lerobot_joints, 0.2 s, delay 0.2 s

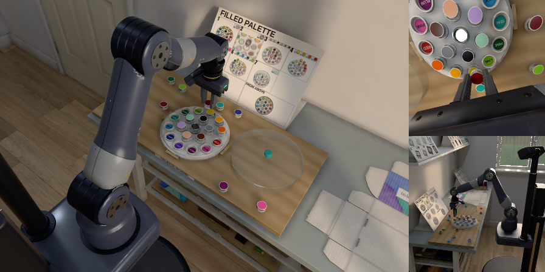R joints -2 37 76 1 66 3, 553 22 96, 0 1 -100, 1 100 1, 26. Torso joints 418. Base. Camera -134 -400 867, 55 34 -76, 58 -81 6
{"j1.pos": -2.3, "j2.pos": 37.0, "j3.pos": 76.5, "j4.pos": 0.6, "j5.pos": 66.1, "j6.pos": 2.8, "grip.pos": 24, "t1.pos": 418.0, "forward.pos": 0.0, "left.pos": 0.0, "turn_left.pos": 0.0}

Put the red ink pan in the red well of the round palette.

{"j1.pos": 6.9, "j2.pos": 28.7, "j3.pos": 90.1, "j4.pos": 0.1, "j5.pos": 61.1, "j6.pos": -6.2, "grip.pos": 0, "t1.pos": 418.0, "forward.pos": 0.1, "left.pos": -0.1, "turn_left.pos": 0.0}
